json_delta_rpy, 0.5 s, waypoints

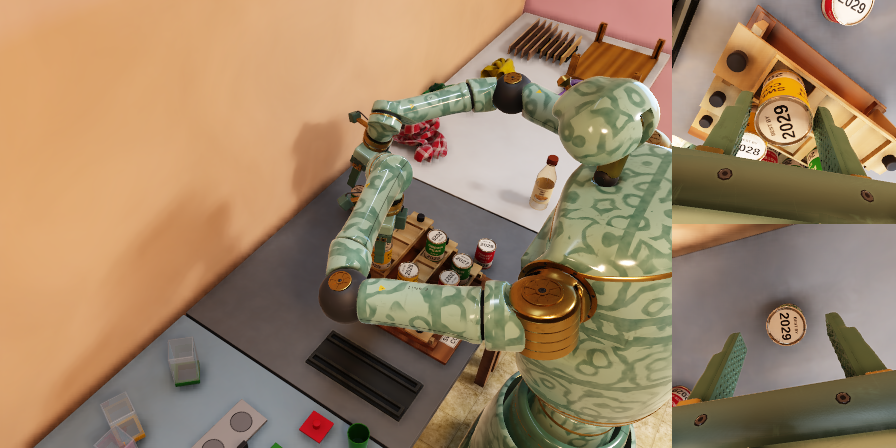R 691 -165 123, 29 0 -96, 0 -100 0, 72. L 486 63 168, 0 0 -100, 38 -92 0, 55. Base. Camera 38 891 1142, 41 -59 -70, -81 -58 2

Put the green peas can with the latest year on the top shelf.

{"right": {"position": {"x": 2.5, "y": 0.8, "z": -63.3}}, "left": {"position": {"x": 28.3, "y": 29.7, "z": 42.6}, "rotation": {"roll": 0.0, "pitch": 0.1, "yaw": 0.0}}}
